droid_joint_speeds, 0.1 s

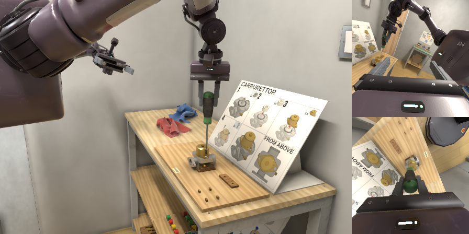R joints 125 37 -120 97 -72 25 100, 528 -178 244, 8 10 -99, -75 66 0, 32. L joints 13 68 -3 111 -63 63 -118, 391 178 327, -14 -99 -7, -94 11 33, 110. Torso joints 738. Base. Camera -20 -769 427, 56 78 -28, 81 -58 1

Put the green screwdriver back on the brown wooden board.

[0.20, -0.20, -0.34, -0.26, 0.13, 0.53, -2.15, 1.00, 0.01, 0.00, 0.01, 0.00, 0.00, 0.00, 0.02, 0.00, -0.006, 0.000, 0.000, 0.00]
